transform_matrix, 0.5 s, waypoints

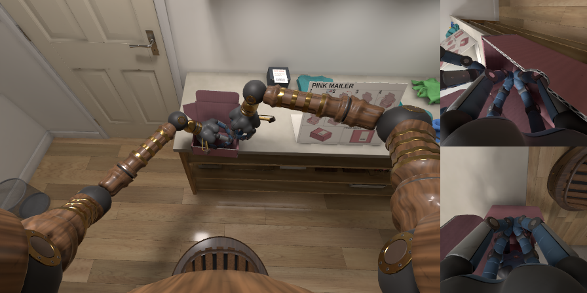R 644 -88 913, 7 11 -99, -65 76 4, 1, tips 0 -10 180, 10 1 179, -2 11 181, -13 0 180. L 656 -45 852, 8 -78 -63, -75 36 -55, 7, tips 0 14 177, 10 -2 178, -2 -13 179, -11 1 179. Base. Head 0 58. Camera 104 -1 1678, 53 0 -85, 0 -100 0
right matrix: -0.755 -0.651 0.074 0.644 -0.643 0.758 0.110 -0.088 -0.127 0.035 -0.991 0.913; gripper: 0.001; thumb: 0.000 -0.010 0.180; index: 0.010 0.001 0.179; middle: -0.002 0.011 0.181; ring: -0.013 0.000 0.180
left matrix: -0.654 -0.751 0.085 0.656 -0.517 0.363 -0.775 -0.045 0.552 -0.551 -0.626 0.852; gripper: 0.007; thumb: 0.000 0.014 0.177; index: 0.010 -0.002 0.178; middle: -0.002 -0.013 0.179; ring: -0.011 0.001 0.179
base: 0.000 0.000 0.000
head: -0.001 1.011

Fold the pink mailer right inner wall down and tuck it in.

right matrix: -0.756 -0.651 0.075 0.645 -0.642 0.758 0.111 -0.086 -0.129 0.036 -0.991 0.892; gripper: 0.000; thumb: 0.000 -0.006 0.177; index: 0.004 0.003 0.177; middle: -0.002 0.003 0.176; ring: -0.006 -0.001 0.176
left matrix: -0.653 -0.752 0.084 0.656 -0.517 0.363 -0.775 -0.045 0.553 -0.550 -0.626 0.851; gripper: 0.000; thumb: 0.000 0.012 0.177; index: 0.008 -0.004 0.177; middle: -0.002 -0.009 0.177; ring: -0.007 0.001 0.176
